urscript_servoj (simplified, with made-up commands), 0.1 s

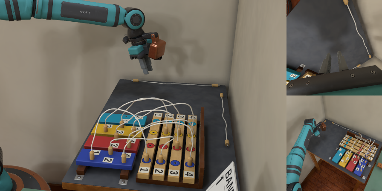R joints 9 4 98 -7 63 58, 740 -135 120, 24 -14 -96, 89 43 16, 21. Base. Camera 45 -1278 642, 46 78 -43, 86 -51 0
servoj([0.1633, 0.0689, 1.7167, -0.1135, 1.0916, 1.0184])
rq_move(207)
set_base([0.000, 0.000, 0.0000])

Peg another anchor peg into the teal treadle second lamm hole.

servoj([0.1277, 0.0920, 1.6879, 0.0242, 1.1294, 0.8431])
set_base([0.000, 0.000, 0.0003])
